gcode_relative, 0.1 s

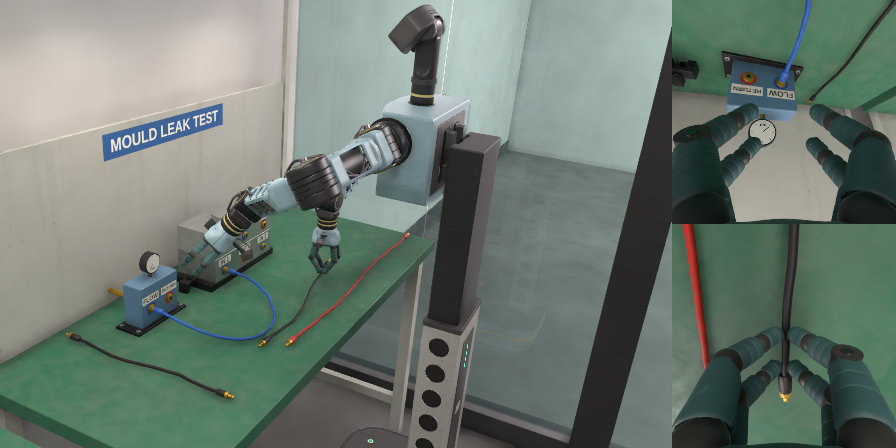R 315 -32 50, 0 0 -100, 98 22 0, 3, tips 19 -8 133, 19 11 133, -19 11 132, -19 -10 133. L 455 421 208, 60 22 -77, -28 96 5, 45, tips 18 31 131, 19 -31 131, -19 -31 131, -19 30 131. Base. Camera -483 1637 948, 39 -84 -38, -90 -44 7

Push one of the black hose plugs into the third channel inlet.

T1 G91 G1 X5.4 Y-0.6 Z1.1 A0.0 B0.0 C4.0 S0.0
T2 G91 G1 X0.0 Y0.0 Z0.0 A0.0 B0.0 C0.0 S45.3
